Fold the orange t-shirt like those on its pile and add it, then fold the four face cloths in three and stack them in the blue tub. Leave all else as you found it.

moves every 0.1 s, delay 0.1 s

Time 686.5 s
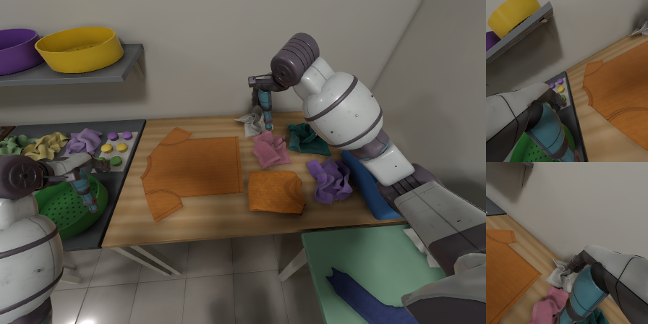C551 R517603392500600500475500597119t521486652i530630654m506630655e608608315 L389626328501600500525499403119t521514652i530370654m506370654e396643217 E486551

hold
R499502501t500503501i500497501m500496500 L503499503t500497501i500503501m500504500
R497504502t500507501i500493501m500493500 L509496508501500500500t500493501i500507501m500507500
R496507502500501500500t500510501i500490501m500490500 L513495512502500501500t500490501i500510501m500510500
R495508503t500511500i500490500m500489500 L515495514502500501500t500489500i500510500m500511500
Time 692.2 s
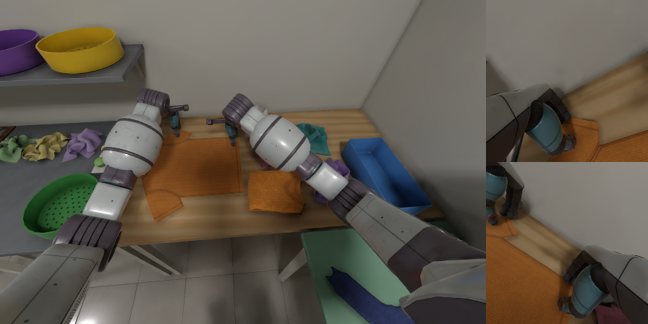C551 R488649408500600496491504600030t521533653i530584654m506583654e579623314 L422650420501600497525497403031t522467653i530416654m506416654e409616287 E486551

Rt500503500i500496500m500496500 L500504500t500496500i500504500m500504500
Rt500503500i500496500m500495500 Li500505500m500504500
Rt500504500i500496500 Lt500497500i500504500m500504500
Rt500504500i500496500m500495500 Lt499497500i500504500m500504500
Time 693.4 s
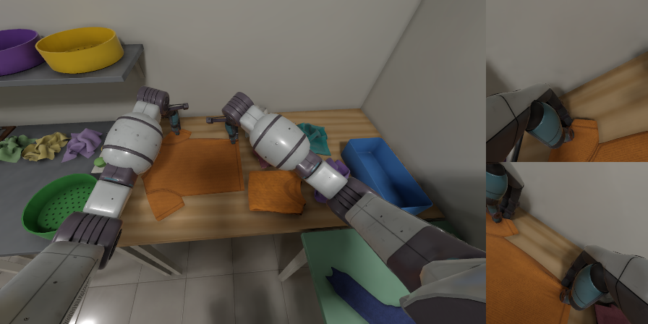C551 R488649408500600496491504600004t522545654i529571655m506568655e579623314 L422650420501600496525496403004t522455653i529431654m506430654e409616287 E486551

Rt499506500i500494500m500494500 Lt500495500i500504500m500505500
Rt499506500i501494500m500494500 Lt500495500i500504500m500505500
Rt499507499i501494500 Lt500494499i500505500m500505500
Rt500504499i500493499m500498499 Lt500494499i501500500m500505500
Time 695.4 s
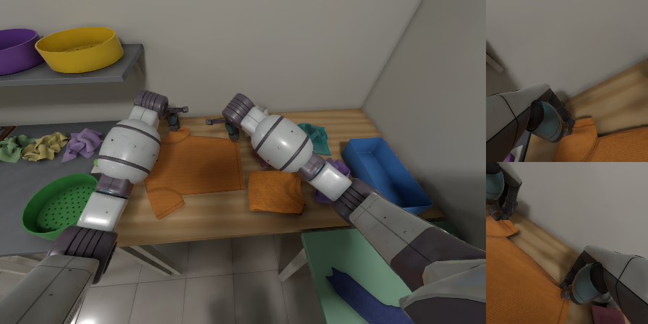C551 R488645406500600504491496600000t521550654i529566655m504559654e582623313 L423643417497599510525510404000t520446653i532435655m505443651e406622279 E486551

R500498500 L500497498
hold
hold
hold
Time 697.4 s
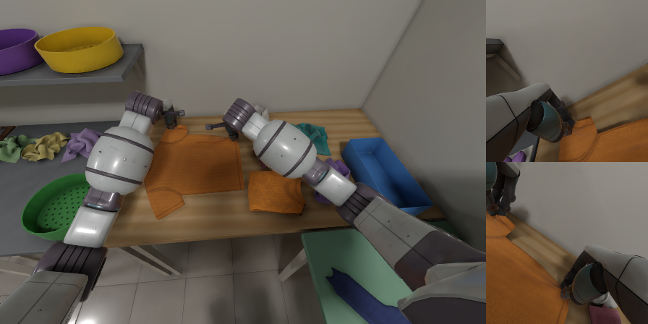C551 R489642404499599512489488599000t521550654i529566655m504559654e585624310 L424634409496598520521520404000t520446653i532435655m505443651e400625270 E486551

R501497494505499501500 L502491479504502501500i496524489
R501498493505500501500 L502492476504502500500
R501499492505500500500 L503492473504503500500
R501500491505500500500 L503494470503503501500
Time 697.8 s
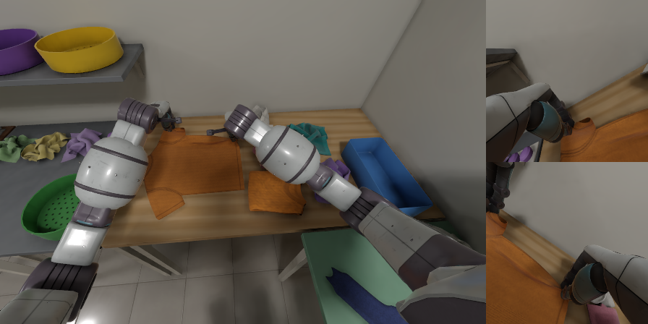C551 R489641402498598519489481597000t521550654i529566655m504559654e588626307 L424630399495596526517526405000t519446653i531435655m505443651e396629261 E486551

R501500491505500501500 L504497469503503501500i497525488
R501500491504500501500 L503501468504503500500
R501502491504500500500 L503505469504502500500
R501502492504500500500e507502493 L503509470503502500500
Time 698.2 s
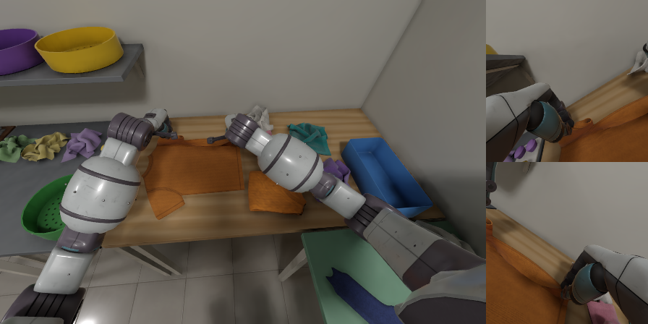C551 R489641398497597526489474596000t521550654i529566655m504559654e591628303 L426630386495595532513532406000t519446653i531435655m505443651e392633247 E486551

R501503492504500500500e507502493 L504512472502502500500
R501504493503500500500e506502493 L503513475502502500500
R501505494502500500500 L502514478502501500500
R501503495502500501500 L501513482502501500500
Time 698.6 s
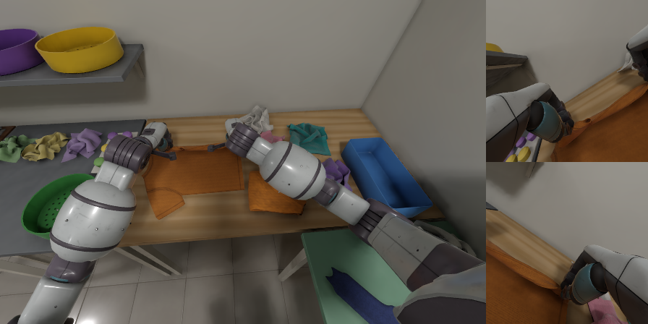C551 R490643395497595530489470595000t521550654i529566655m504559654e593629300 L427635376496593536511536407000t519446653i531435655m505443651e390637234 E486551

R500504495502500500500 L502514484501500500500e496504479
R501504496 L501514487501500500500e498504482
R500504497501500500500 L501515488501500500500e500504483
R501503497 L501513491
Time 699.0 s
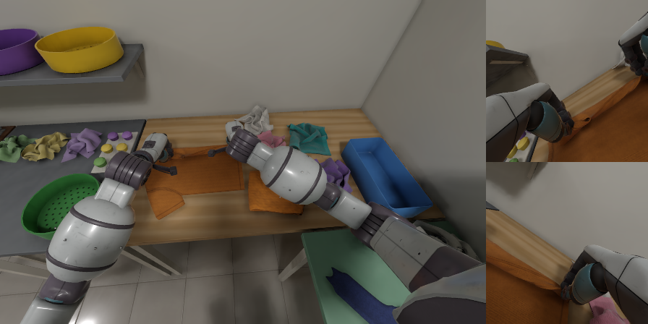C551 R490644394496595532489467594000t521550654i529566655m504559654e595630298 L428640370496593537511538408000t519446653i531435655m505443651e390638226 E486551

R500503497501500500500 L501513492501500501500
R500503497501500500500 L501512493
R500503498501500500500 L501511494
R500502499 L500506497
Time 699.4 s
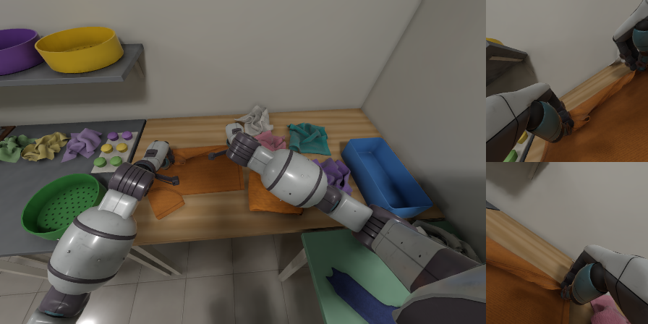C551 R490645393496594534489466593000t521550654i529566655m504559654e595631297 L428645367495592538510539408000t519446653i531435655m505443651e391640221 E486551

hold
hold
hold
hold
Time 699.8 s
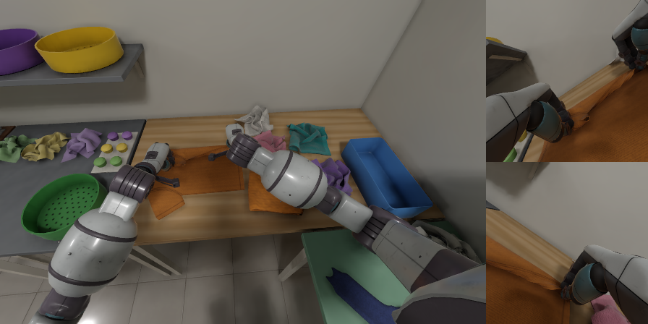C551 R490646392496594534489466593000t521550654i529566655m504559654e595631296 L428646366495592538510538408000t519446653i531435655m505443651e391640220 E486551

Rt505535484i500478489m503492495 Lt506470486i498522490m501504498
Rt503516492i501493496m502503498 Lt504488494i499507495m500494500
Rt501492498i501510499m501518501 Lt502513501i499486501m500480503
Rt500481500i500518501m501519501 Lt503519501i499482500m500481503
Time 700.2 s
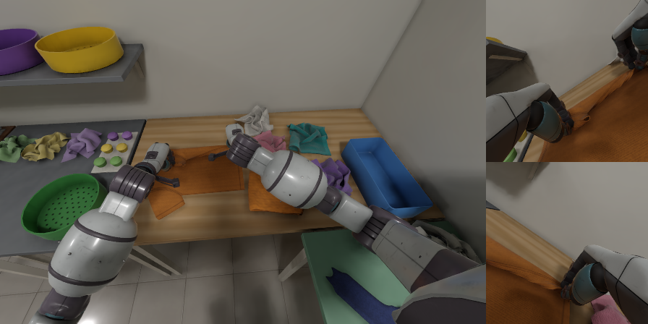C551 R490646392496594534489466593000t521550652i530569655m505566653e595631296 L428646366495592538510538408000t519446651i531431655m505437651e391640220 E486551

Rt500479501i500518500m501518501 Lt503526502i499482500m500481503
Rt500486501i500511500m501511500 Lt501515500i500490499m501489501
Rt500496500i500502499m500505500 Lt500506500i500497500
hold
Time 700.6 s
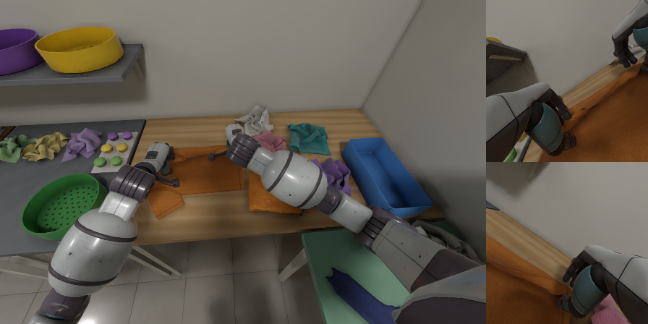C551 R490646392496594534489466593033t522531653i530585655m506584654e595631296 L428646366495592538510538408034t522469653i530415655m506417655e391640220 E486551

Li500501500
Lt500499500
hold
hold
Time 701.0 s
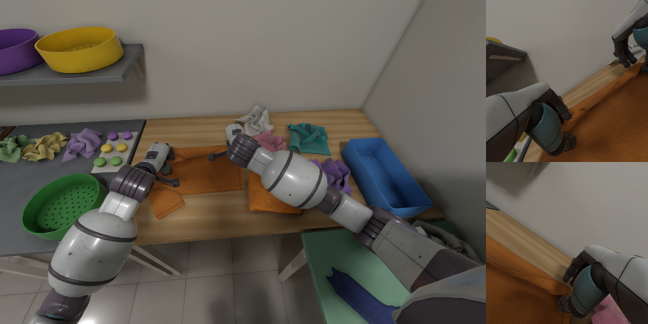C551 R490646392496594534489466593033t522531653i530584654m506584654e595631296 L428646366495592538510538408033t522469653i530416655m506416655e391640220 E486551

R500500499
R500500499499500500500 L500501499
R501500498498500500500 L500501498498500499500
R501500497498500500500 L500501497
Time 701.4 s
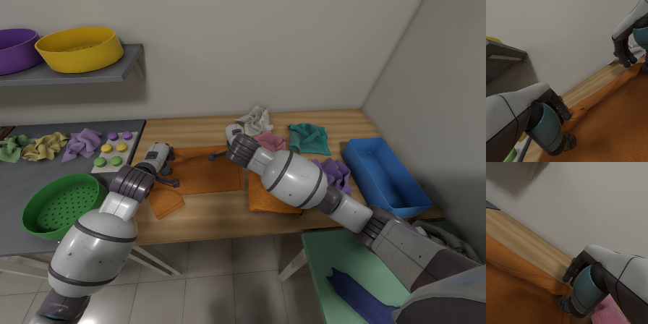C551 R490646392496594533489467594033t522531653i530584654m506584654e595631297 L428646366496593537510537408033t522469653i530416655m506416655e390640220 E486551

R500501496497500500500 L500500497497500500500
R500501495496500500500 L500502495496500500500
R501500494496500499500 L501501494496500500500
R501500493496500499500 L501501493496500499500
